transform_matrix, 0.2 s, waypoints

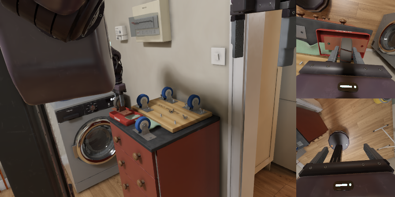R 394 -202 441, 0 0 -100, 0 -100 0, 110. L 170 641 102, 0 0 -100, -42 91 0, 41. Base. Camera 115 -538 513, 18 93 -33, 97 -22 -11
right matrix: 1.000 -0.001 -0.002 0.394 -0.001 -1.000 0.000 -0.202 -0.002 0.000 -1.000 0.441; gripper: 0.110
left matrix: -0.907 -0.421 0.000 0.170 -0.421 0.907 0.000 0.641 0.000 0.000 -1.000 0.102; gripper: 0.041
base: 0.000 0.000 0.000

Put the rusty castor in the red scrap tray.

right matrix: 1.000 -0.001 -0.002 0.395 -0.001 -1.000 -0.001 -0.201 -0.002 0.001 -1.000 0.441
left matrix: -0.911 -0.413 -0.001 0.170 -0.413 0.911 -0.001 0.641 0.001 -0.001 -1.000 0.066; gripper: 0.031
